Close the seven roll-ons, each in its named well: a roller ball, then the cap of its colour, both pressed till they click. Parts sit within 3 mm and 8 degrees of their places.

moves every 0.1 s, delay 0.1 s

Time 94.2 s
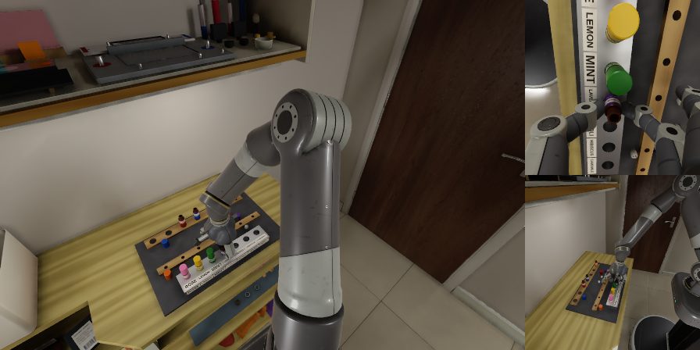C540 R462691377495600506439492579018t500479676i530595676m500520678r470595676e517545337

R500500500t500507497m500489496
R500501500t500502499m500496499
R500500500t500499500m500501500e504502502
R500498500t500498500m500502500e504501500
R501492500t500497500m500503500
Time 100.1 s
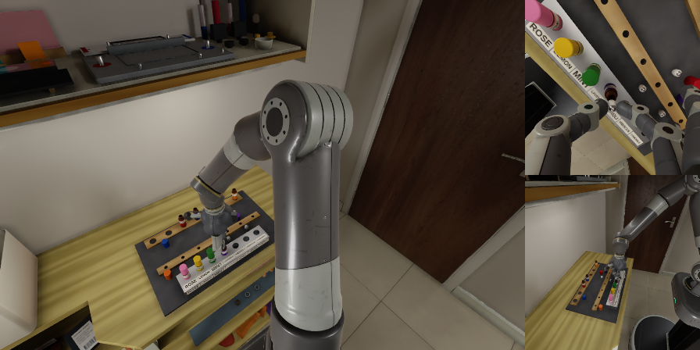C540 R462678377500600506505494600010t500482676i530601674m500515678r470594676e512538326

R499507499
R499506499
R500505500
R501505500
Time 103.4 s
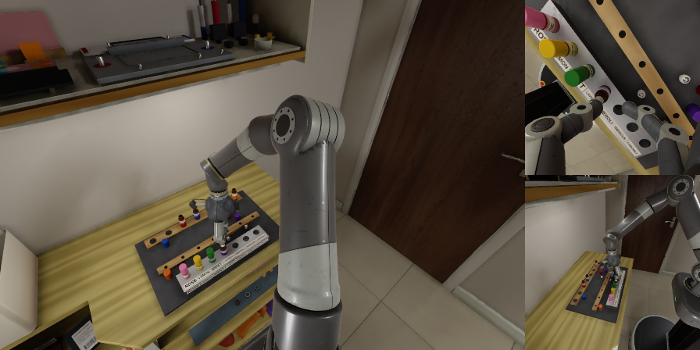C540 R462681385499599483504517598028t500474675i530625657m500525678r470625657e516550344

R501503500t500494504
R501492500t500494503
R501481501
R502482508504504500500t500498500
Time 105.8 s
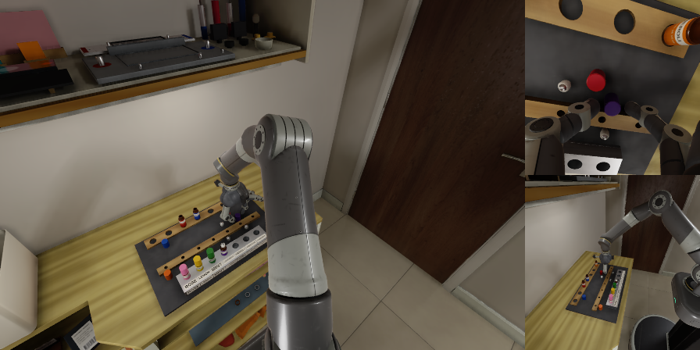C540 R471698422505600505567493574035t500470676i530625657m500528678r470625657e507564355

R500501500
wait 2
Rt500504500m500495500
Rt500505500m500494500
Rm500494500
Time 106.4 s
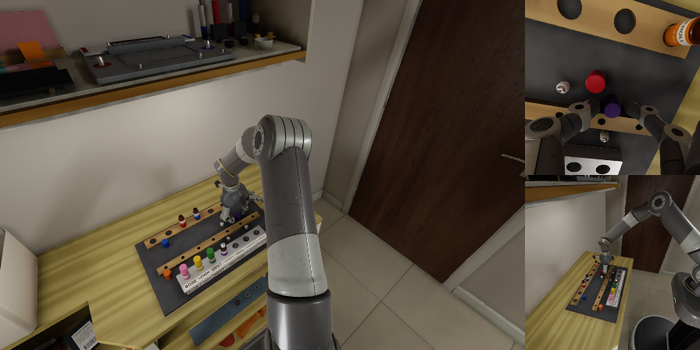C540 R471698422505600505567493574031t500471676i530625657m500525678r470625657e507564355

Rt500505500m500494500
Rt500505500m500494500
Rt500505500m500494500
Rt500502499m500495498r500499501
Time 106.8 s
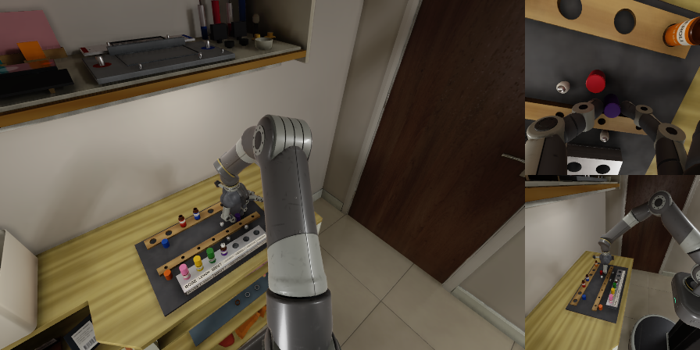C540 R471698422505600505567493574021t500476676i530625657m500520679r470625657e507564355

Rt500505498i500497503m500490496r500496504
R500500500t500509496i500492506m500485493r500493506
Ri500491507r500492506
R500499500t500510496i500492506m500485494r500492506
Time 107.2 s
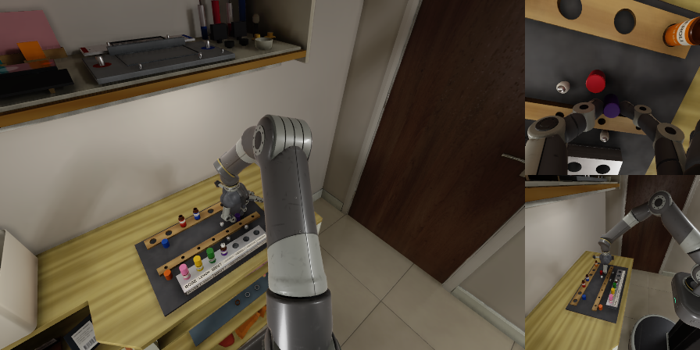C540 R471698422505600505567493574019t500476676i530619662m500518678r470620661e507564355

R500493500t500510497i500492506r500492506
R500485499500499500500i500492505r500492505
R498473492500494500500i500492505r500492505
R496464481500486500500i500492505r500492505
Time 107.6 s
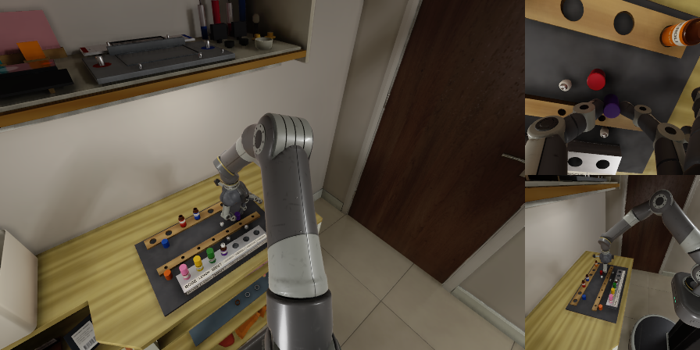C540 R471694421505600505566493575018t500477675i530609669m500518678r470609668e508560352

R494457465500474500500i500492505r500492505
R491457452499463500500i500492505r500492505
R490465444499457500500r500492504e517466460
R489476442499456500500e516473463
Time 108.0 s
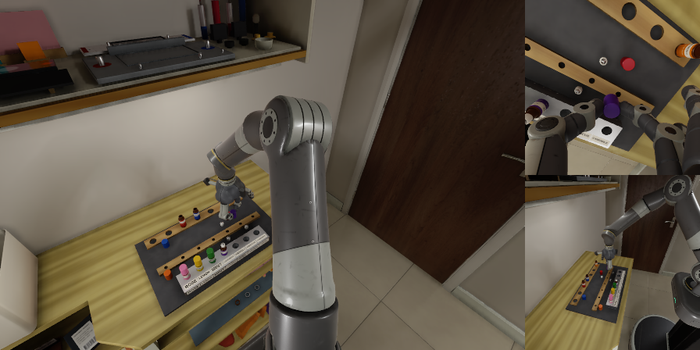C540 R467675405502600507527493596018t500477676i530600675m500518678r470600674e514544336

R489489444499456500500e513480470
R490499448499459499500i500501499r500498501e509487478
R493506460499469499500
R495507475498481500500
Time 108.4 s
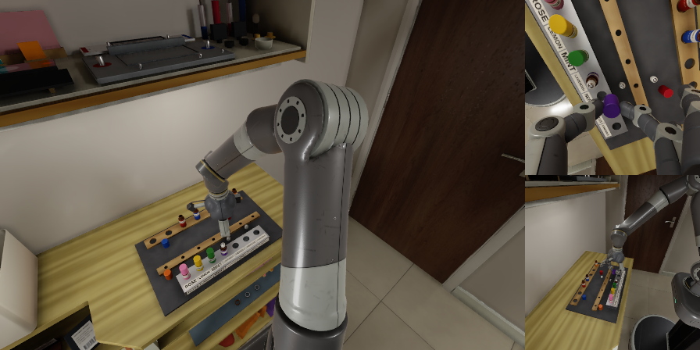C540 R463671382498600508465492593018t500477676i530598675m500518678r470595676e518537325

R497504489498491501500i500498501
R499502497
hold
hold
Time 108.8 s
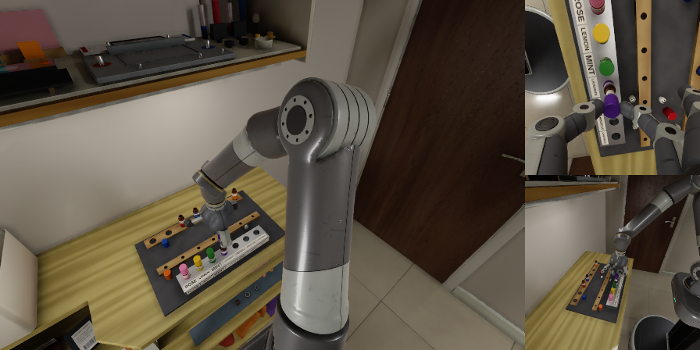C540 R462673377497600506454493589018t500477676i530597676m500518678r470595676e519537325

R500505501499500499500
R500511501
R499514501499500499500
R499513500
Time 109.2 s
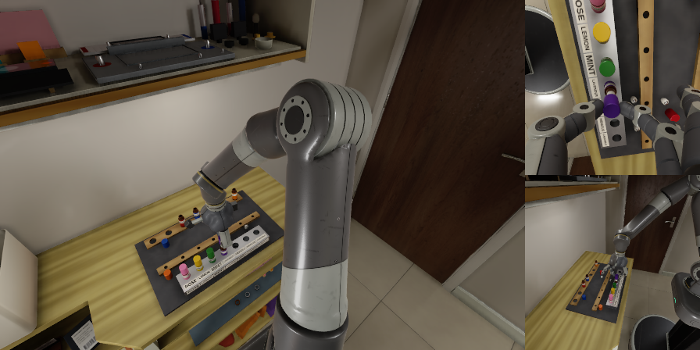C540 R462676377498600505454495589018t500477676i530597676m500518678r470595676e518539328

R500511500
R500510499
R500508500
R500507500
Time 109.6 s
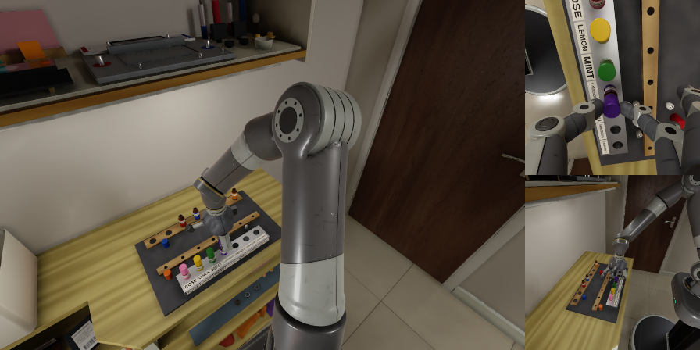C540 R462681377498600504454495589018t500477676i530597676m500518678r470595676e516541331

hold
hold
hold
R500500500t500508498m500489497
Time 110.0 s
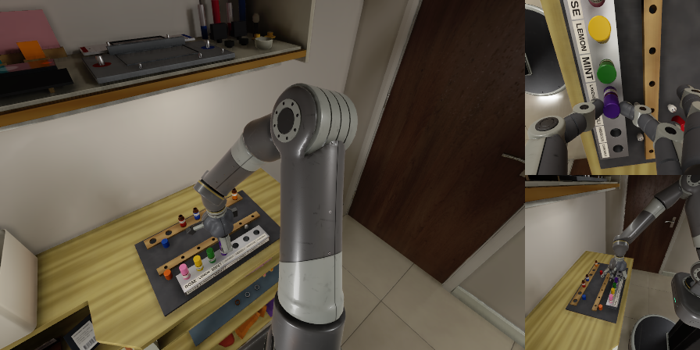C540 R462682377498600505454495589018t500477676i530597676m500518678r470595676e516541332

R500501500t500503499m500496499
R500500500t500499500m500501500
R500498500t500497500m500502500
R500495500499500500500t500496500m500502499
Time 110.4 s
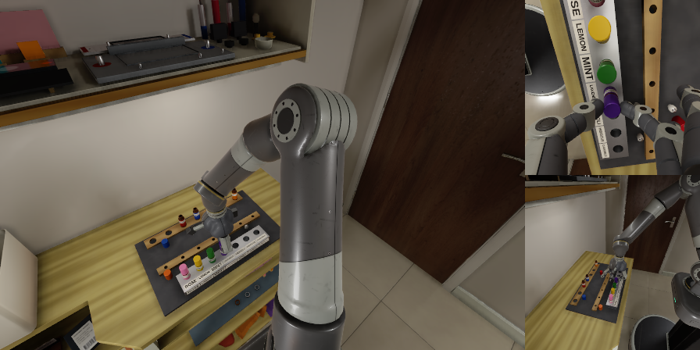C540 R462682377498600505454495589021t500476676i530597676m500520679r470595676e516541332

R500492501498500499500t500496500m500503499
R499489503496500497500t500495500i500514492m500507500r500515492
R497488505493500496500t500497500i500517490r500517491
R493491512492500496500i500516490r500520487
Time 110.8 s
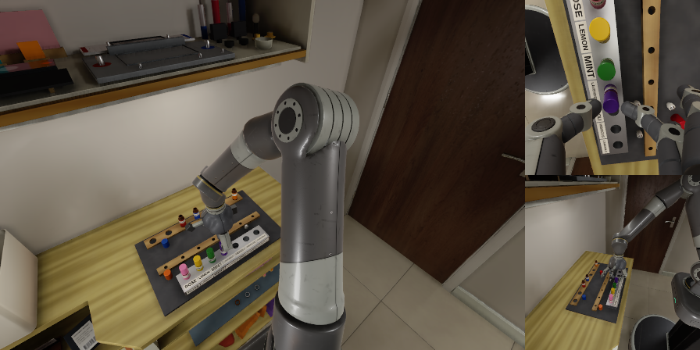C540 R461678378502600498454502589033t500470676i530607670m500526678r470606671e516542333

R491496518492500497500i500514490r500515489
R492501517493500497500i500512491r500512491
R494504511495500497500i500508493r500508494
R497507505
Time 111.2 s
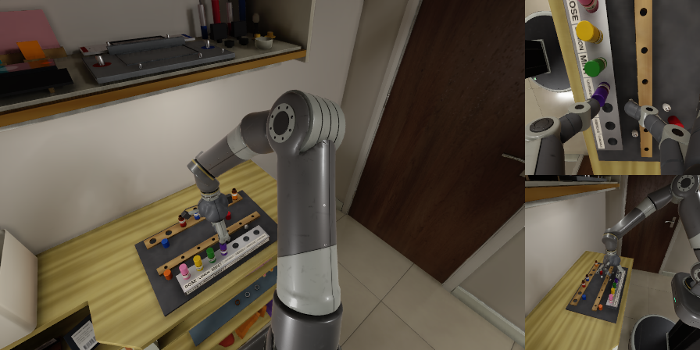C540 R458677384506599489454513588034t500470676i530622660m500528678r470622659e514549341

R499509501i500504496r500501499
R501510500e502506506
R501514500
R500516500r500502498
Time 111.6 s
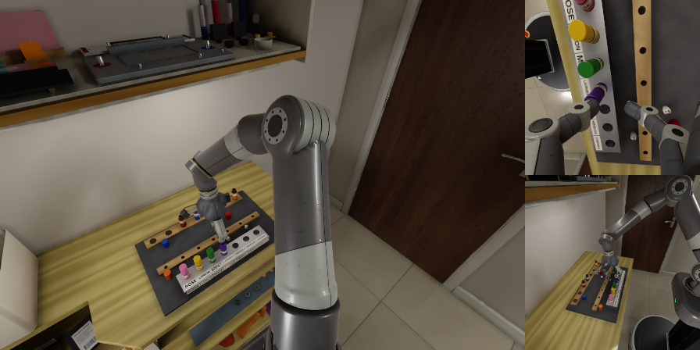C540 R458679385507599487454515588035t500470675i530621660m500528678r470623659e513551345

R500518500
R501518500t500501502
Rr500503497
R501517500503500502500
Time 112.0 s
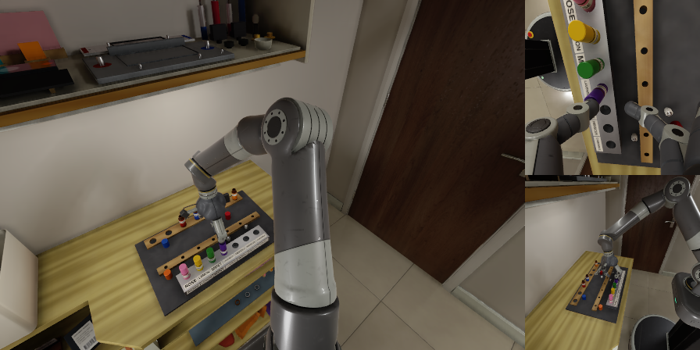C540 R457679385508598485455517587035t500469674i530621660m500528678r470622659e512552346

Rt500502503
R501516500
R501510499t500503503
R501504499t500503503
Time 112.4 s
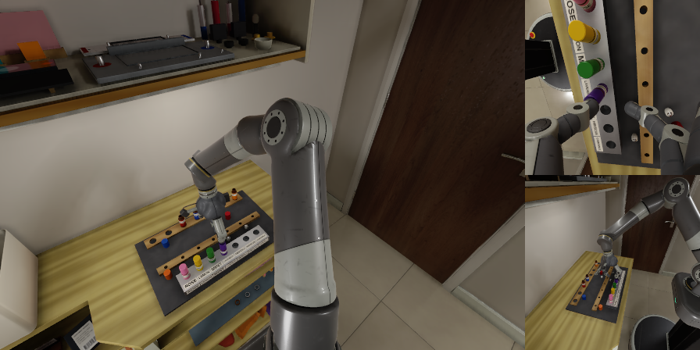C540 R457679385508598484455518587036t500469675i530621660m500528678r470622659e512552346

R501494499
R501485501
R502484509504500502500t500500499
R503491519503499502500t500499498
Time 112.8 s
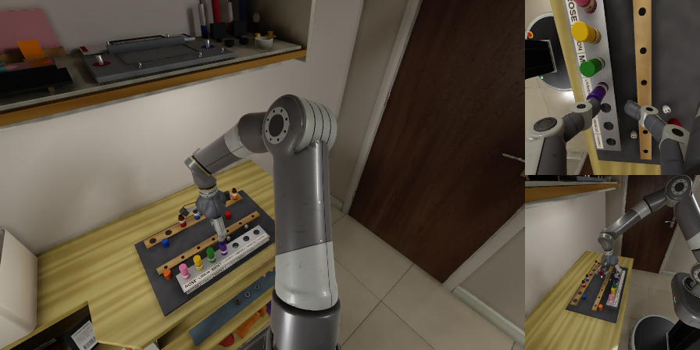C540 R458675385507599487454515588033t500471678i530621660m500528678r470622659e514548341

R504498535503497502500
R505501550504496502500
R506500557505496503500e505520521
R507500559505496503500e505523522
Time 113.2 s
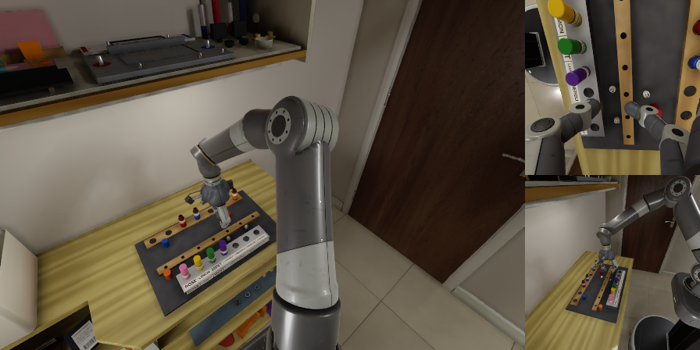C540 R460674403504600492450509586034t500470676i530621660m500528678r470622659e516555348

R507502561505496503500e502525522
R506504561505495503500e500528522
R506508560505495503500
R507512559506496503500
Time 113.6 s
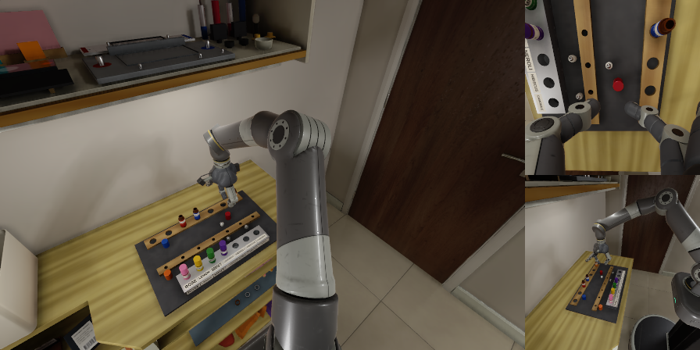C540 R463675429500600498444501583034t500470676i530621660m500528678r470622659e515568358

R506513553505496503500
R504513544505497502500
R502510528504498501500
R501506513502499501500
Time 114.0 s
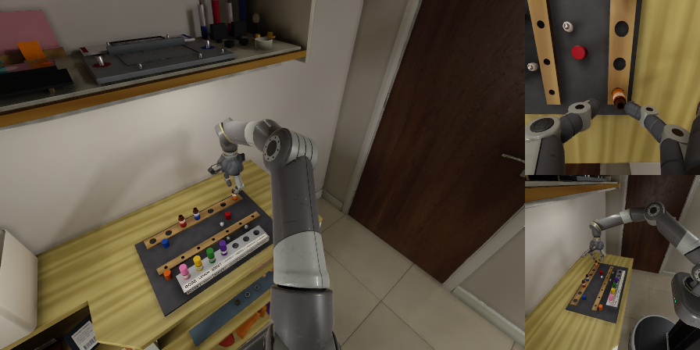C540 R465681451497600504440495580034t500470676i530621660m500528678r470622659e512581365

R500502504
hold
hold
hold
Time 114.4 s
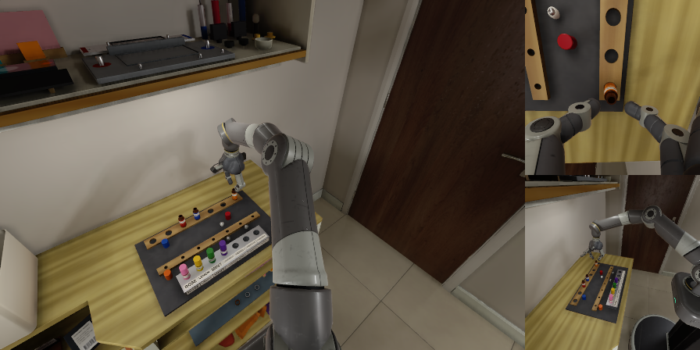C540 R466681453496600505439493579034t500470676i530621660m500528678r470622659e512582366

R500508500
R500516500
R499522500
R499522500
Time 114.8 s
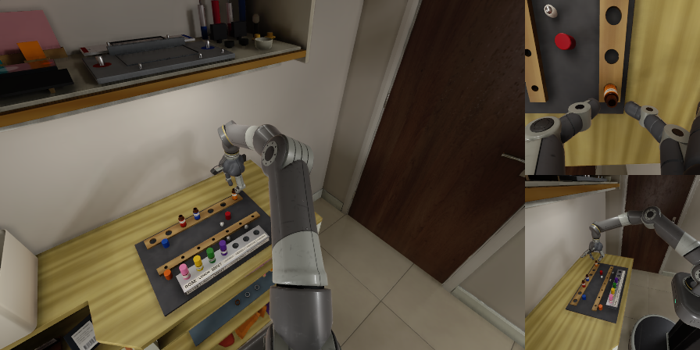C540 R466686453496600505439493579034t500470676i530621660m500528678r470622659e512585367

R500517499
R500512499
hold
R500501500
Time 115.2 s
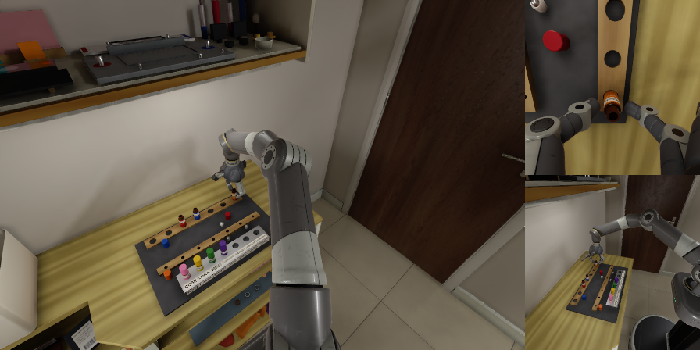C540 R465693452496600505439493579034t500470676i530621660m500528678r470622659e512588368

hold
hold
Rt500505500i500503497m500495500r500502498
R500500500
Rt500505500m500495500
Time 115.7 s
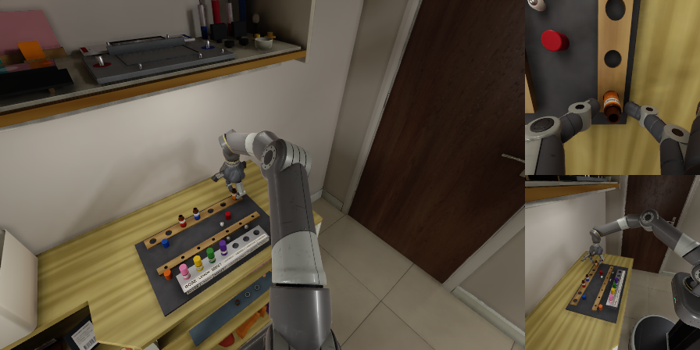C540 R465693453496600505439493579030t500472676i530621660m500525678r470622660e512588368

Rt500505500m500495500r500503497
Rt500505500m500495500
Rt500505500m500495500
Rt500503499m500495498r500503497
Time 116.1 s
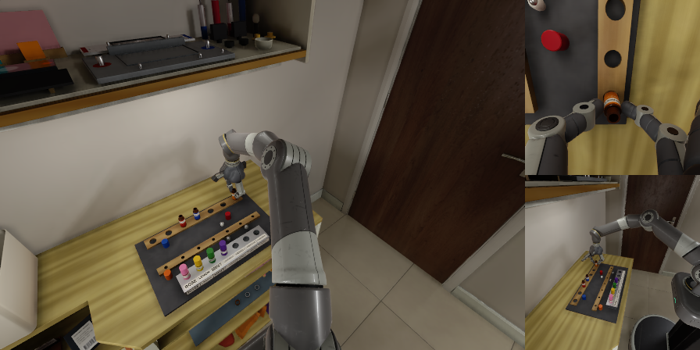C540 R465693453496600505439493579021t500477676i530620661m500521679r470621660e512588368

Rt500506497i500500499m500489495r500499500
Rt500509496i500496503m500484493r500496504
Ri500493505m500486494r500494505
R500496500t500510497i500495504m500486495r500494504e504500500
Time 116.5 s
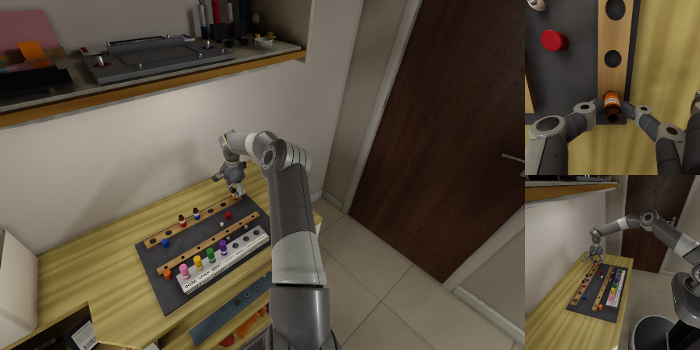C540 R465693453496600505439493579019t500478676i530612667m500520678r470616665e512588368

R500490500i500497502r500494504
R500481500r500495504
R500472500i500499500r500493504
R501472495i500497502
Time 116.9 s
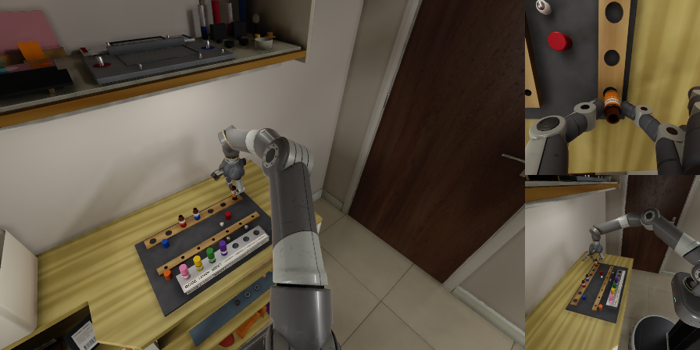C540 R465685453496600505439493579019t500478676i530609670m500520678r470608670e513584367

R502480487500499500500i500495503
R503490474500498500500i500494503r500495503
R504496459500497500500i500497502r500494503
R505498447499496500500i500497502
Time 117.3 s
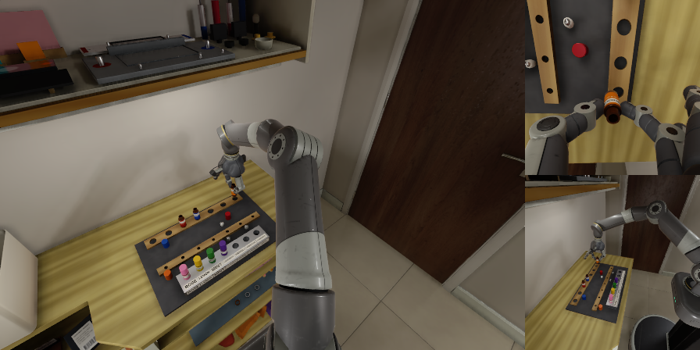C540 R467680441496600506437493577019t500478676i530603673m500520678r470601674e518572360

R506499441499496500500e521465475
R506500440499496500500i500499500r500497501e519468473
R506500439499495500500e514469472
R506499439499495500500i500500499r500497501e511470471
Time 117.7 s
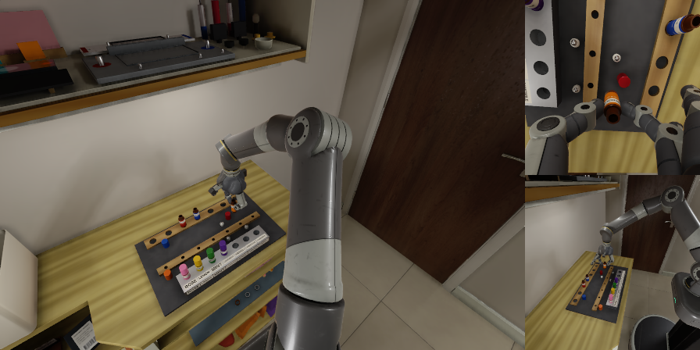C540 R469679415495600506432493573019t500478676i530601674m500520678r470596676e526556348

R506499439499496500500i500497501e508472470
R506502442498496500500i500496502
R505504449498496500500i500495502
R504505462499497500500
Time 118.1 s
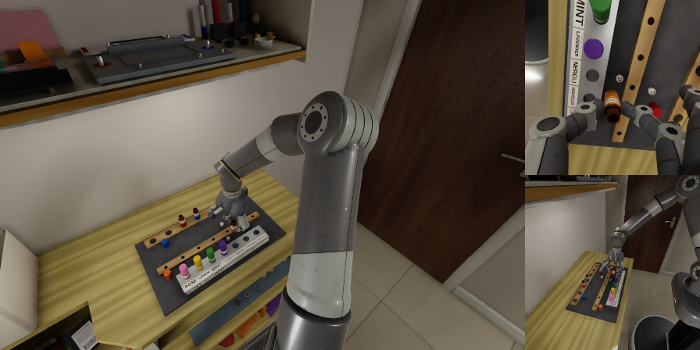C540 R471680390495600505427493568019t500478676i530598675m500520678r470594676e528545336

R502505479
R500504491
R500502498
hold
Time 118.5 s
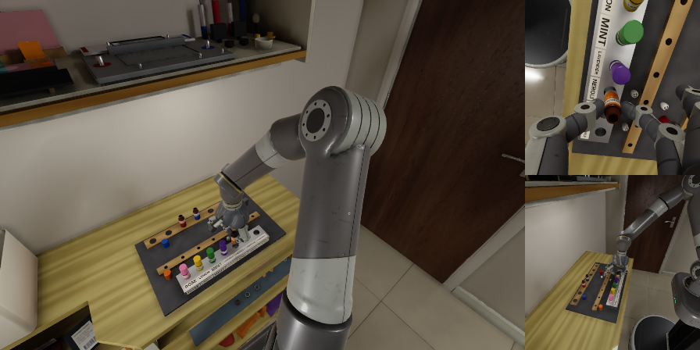C540 R472682384495600505427493568019t500478676i530595676m500520678r470594676e527543333

R500500500499500500500
hold
hold
R500504500499500499500
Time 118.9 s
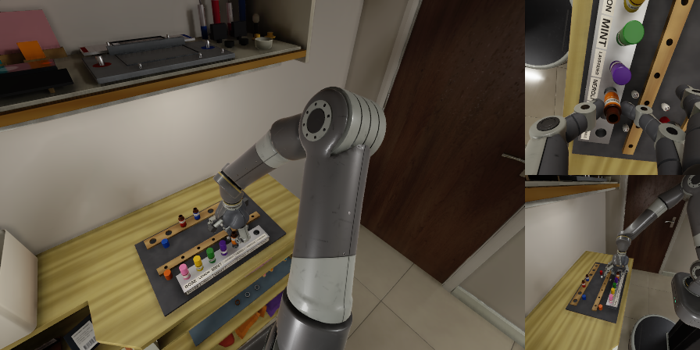C540 R472682384495600504427494568019t500478676i530595676m500520678r470594676e528544334

R500508500
R499509501
R500508501500500499500
R500510500
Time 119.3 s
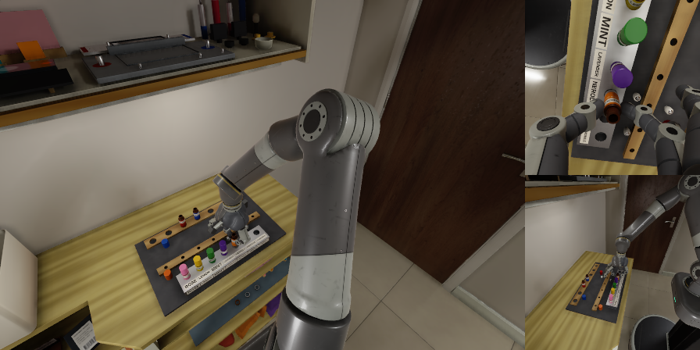C540 R472686384496600503427495568019t500478676i530595676m500520678r470594676e526546337

R499513500
R500513500
R501510500
hold
